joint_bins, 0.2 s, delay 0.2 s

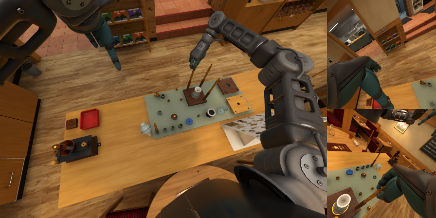R joints 82 60 -87 58 128 -96 -104, 534 -445 288, -3 7 -100, -22 97 7, 3, tips 15 36 124, 25 56 125, 6 53 126, -10 43 56. L joints 110 14 -77 89 73 -98 72, 531 -39 564, 0 0 -100, -100 0 0, 96, tips 15 12 123, 21 -106 124, 4 -106 125, -13 -107 122. Torso joints 498. Head -31 67. Camera 210 -30 798, 33 -20 -92, -52 -86 0

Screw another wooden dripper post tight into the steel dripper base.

127 128 128 127 128 128 127 0 128 128 128 128 128 128 128 128 128 128 128 128 128 128 128 128 128 128 128 255 128 128 128 128 128 128 128 128 128 128 128 128 128 128 128
